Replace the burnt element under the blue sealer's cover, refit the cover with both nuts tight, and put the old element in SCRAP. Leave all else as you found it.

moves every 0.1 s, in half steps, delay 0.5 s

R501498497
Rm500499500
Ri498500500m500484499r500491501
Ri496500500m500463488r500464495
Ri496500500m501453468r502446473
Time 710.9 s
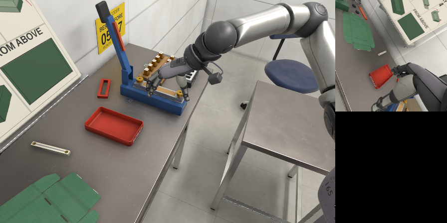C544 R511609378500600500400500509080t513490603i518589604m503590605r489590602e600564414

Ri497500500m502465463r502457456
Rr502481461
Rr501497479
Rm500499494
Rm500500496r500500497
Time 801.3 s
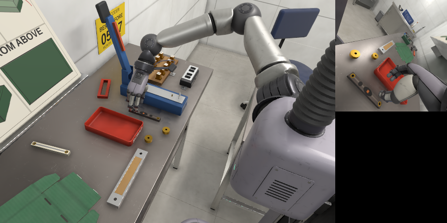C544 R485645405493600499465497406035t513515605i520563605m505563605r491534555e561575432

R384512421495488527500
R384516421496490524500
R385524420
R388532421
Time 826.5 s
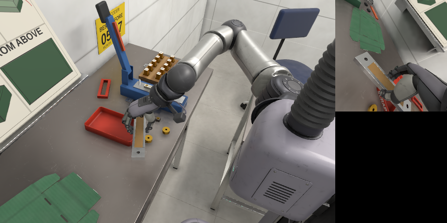C544 R494635373501600500401500489029t513518604i520559605m506559605r491535548e564590435

R520498595501448502500
R521498594501448502500
R521498594500448500500
R521498594500448500500
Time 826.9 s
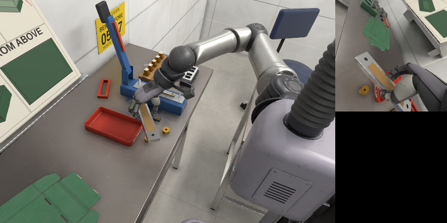C544 R497635386501600500406501465029t513518604i520559605m506559605r491535548e578592437

R521496594500448500500
R521496594501448502500
R521498594501446502500
R521498588501448502500
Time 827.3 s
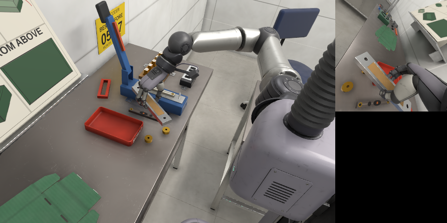C544 R500635401500600500419500441029t513518604i520559605m506559605r491535548e588593437

R517500581500450500500
R515508562500462500500
R509520542502476499500
R505522524
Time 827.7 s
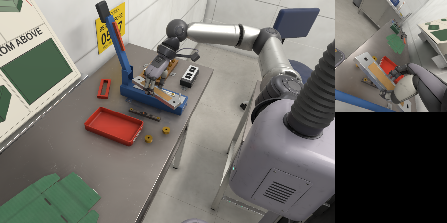C544 R503635416500600500438500422029t513518604i520559605m506559605r491535548e589594437

R503516512
hold
hold
hold
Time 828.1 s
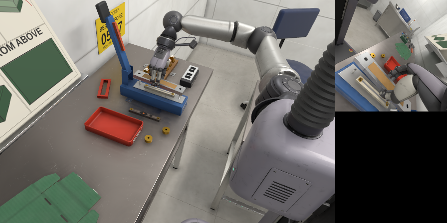C544 R506635429500600499459499409029t513518604i520559605m506559605r491535548e585594437

hold
R498498496499498498500
R498500496
R498510496
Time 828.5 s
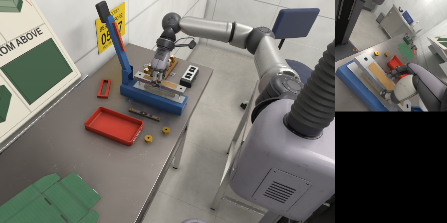C544 R507638431500600500462500407029t513518604i520559605m506559605r491535548e584594437

R499520498499498498500
R499528498
R499532498
R501532497
R501530497
R501520497
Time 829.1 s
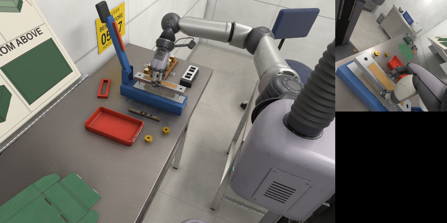C544 R506638431501600500463500407029t513518604i520559605m506559605r491535548e583594437

hold
hold
hold
hold
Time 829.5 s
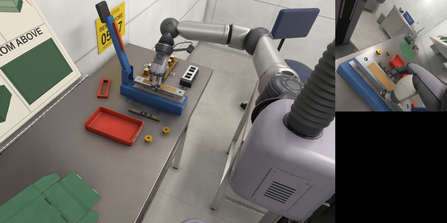C544 R506643431502600499463500407029t513518604i520559605m506559605r491535548e583595437

R499500498t501515497i500492498m499492498r500501499
Rt500505499i500497499m500497499r500500499
Rt500499500i500501500m500501500r500499500
Rt500498500i499502500m500502500r500499501
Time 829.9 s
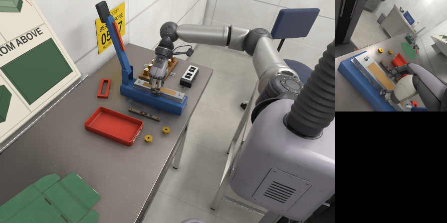C544 R506646431501600499463500407029t513518604i520559605m506559605r491535548e583595437

Rt500497500i500504500m500504500r500500501
Rt500497500i500504500m500504500
Rt500492500i500509500m500509500r500499503
Rr500499505
Rt500495500r500499505
Rr500500504
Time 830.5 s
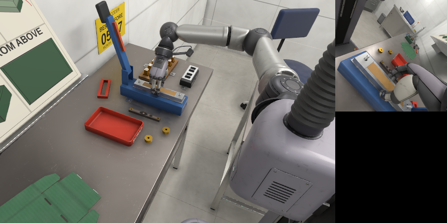C544 R506646431501600499463500407032t513516604i520561605m505561605r491535547e583595437

Rr500500503
hold
R501496497
R501486497
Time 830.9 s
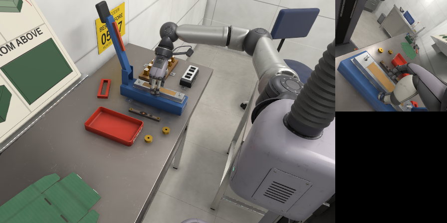C544 R506646431501600499463500407047t512509604i520569605m505569605r491534551e582595437

R501474497
R501460497
R499452498
R499460498
hold
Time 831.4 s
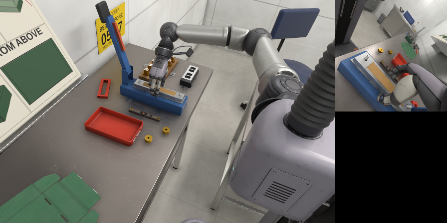C544 R506646431502600499463500407051t512507604i520570605m505571605r491534555e583595437

hold
hold
hold
hold
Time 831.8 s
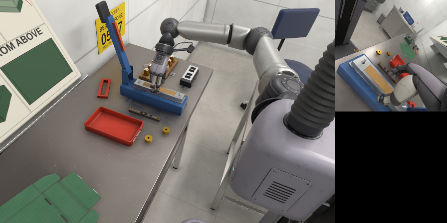C544 R506641431501600499463500407051t512507604i520570605m505571605r491534555e583594437

Rt500499501i499503501m500496499
Rt500493501i497509501m499485491
Rt500487500i495514500m499469475
Rt500485498i494514498m500472463
Rt500489498m501484468
hold
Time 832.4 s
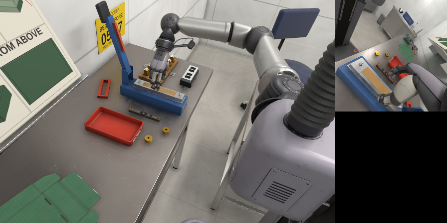C544 R506639431501600499463500407051t512507604i520571605m505571605r491534555e583594437

hold
hold
R502484486t500508501i500496501
R507470470500498500500t500511501i500488501
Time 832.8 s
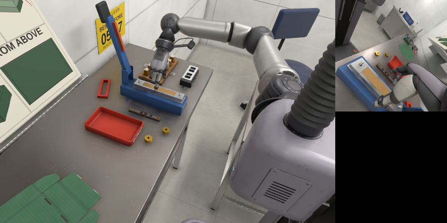C544 R506639431501600499463500407055t512496605i515585605m504541581r491534555e583594437

R513468436501494502500t500515501i500489501
R520478404501490502500t500512500i500488500
R524490377501486502500t500505500i500498500
R527502364500484500500t500507500i500492500m500500499
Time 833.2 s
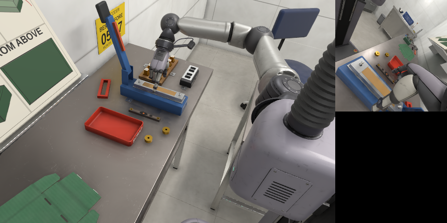C544 R506639431502600499463500407061t512489603i513588604m505537563r491534555e583594437

R528518362500482500500t500504500i500497500
R527538369499482503500i500496500
R523564393t500503500i500496500
R517582421498492501500t501512499i501487499m500500498r500500498
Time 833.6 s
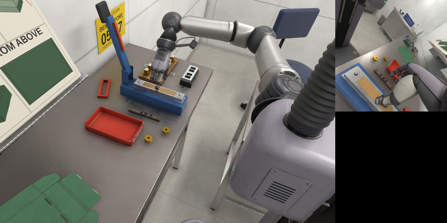C544 R508635423501600500466500406039t512504605i513575605m505537563r491534555e585593437

R511584450t500503500i500496500m500499500r500499500
R507572472t500498500i500502500r500500501
R503546488m500500501
hold
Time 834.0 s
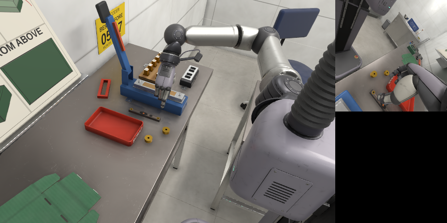C544 R512637403501600501474501403031t512510605i513570605m505537562r491534555e587593437

hold
R499502498
hold
hold
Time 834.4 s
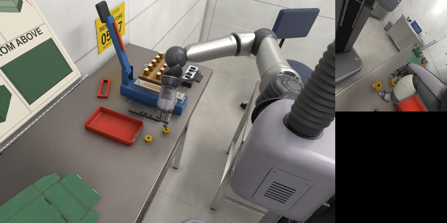C544 R514649393500600500478500403023t513515604i513564605m505536562r491534555e586595437

R499512498t500506500i499495500
R499526498
R499536498i500495500
R499536498t500505500i500495500e497514499
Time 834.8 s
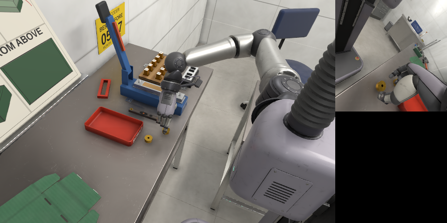C544 R514652392500600500478500403028t512511604i513567605m505537562r491534556e586596437

R499526498t500504500i500495500
Rt500504500i500495500
Rt500504500i500494500
Rt500504500i500494500
Rt500502500i500496500
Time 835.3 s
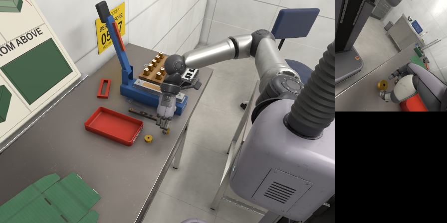C544 R514655392500600500478500403020t512516605i512562605m505537562r491534556e585596437

R502496499t500506498i501494498r500500499
R502482499t501513496i502488496m500500497r500500497
R502460499t502518494i503484494
R501426502
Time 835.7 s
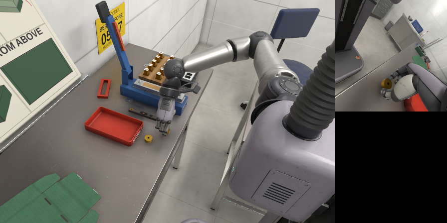C544 R514659392500600500478500403013t513521605i512557606m505537562r491534556e585598437

R503400510t501517495i502483494m500500497r500500498
R512388534i502483494r500500498
R524392562m500500497r500500498
R535418594
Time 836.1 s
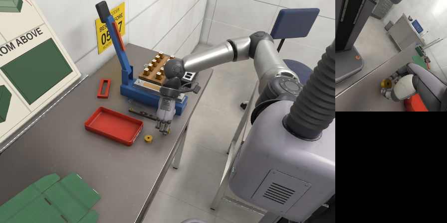C544 R514658392500600500478500403011t513522604i513555605m505537561r491534555e585598437

R542448618m500500498r500500498
R545474625
R544492621m500500498r500501498
R534510592
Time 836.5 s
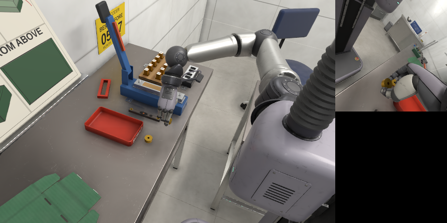C544 R515643395500600500477500403010t513523604i513554605m505537557r491534551e590595437

R522524563
R511522532m500501498r500501498
R504514513
hold
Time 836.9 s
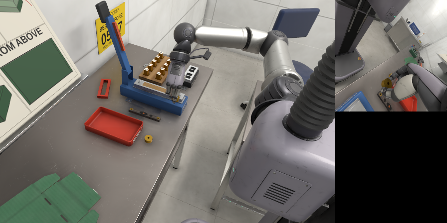C544 R521635413500600500477500403010t513523604i513554605m506537555r491534549e598596435

hold
hold
R499502498
R496506497497500499500
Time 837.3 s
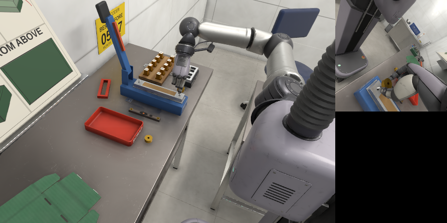C544 R525637423500600500478500403010t513523604i513554605m506537553r491535548e599597435

R496512497
R496516497
R499518498
R499516498
R499512498
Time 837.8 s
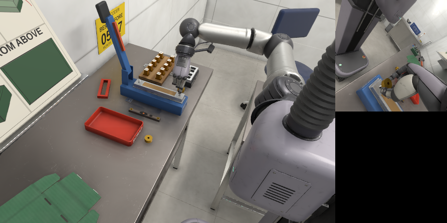C544 R525638423500600500478500403010t513523604i513554605m506538552r491536547e599597435

R499506498
hold
hold
R507500492t500508498i501492498e512488497
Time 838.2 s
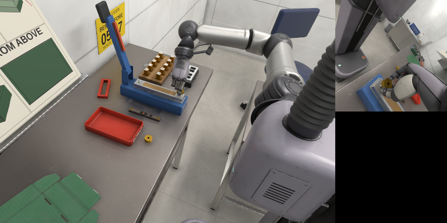C544 R525640423501600499478499403010t513523604i513554605m506538552r491536547e599597435

R514500484503500501500t500499500i500500501
R517500467t500499500i500502500
R514502451503500501500t501498500i500503500
R500500440t502499500i500505500
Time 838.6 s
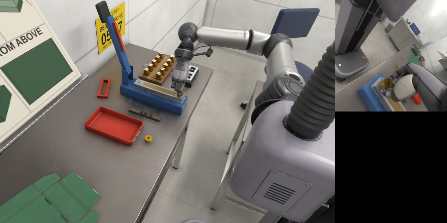C544 R525642423500600499478499403010t513523604i513554605m506538552r491536547e599597435

R483500442t502501499i500506500m500499503r500499502
R465500459t499504499i500505500m500499505r500499504
R453498485t496505499r500500505
R458500514t493504500m500500505r500499505
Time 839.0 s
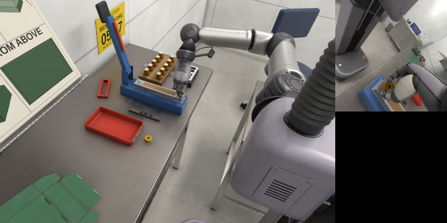C544 R527642420500600500477500403019t511515605i513556605m506538552r491536547e602596434

R471500536t491501500i500501500m500500505r500499504
R492502548t491497500m500500505r500499503
R513502549t494493501
R532502533t498490501r500500501
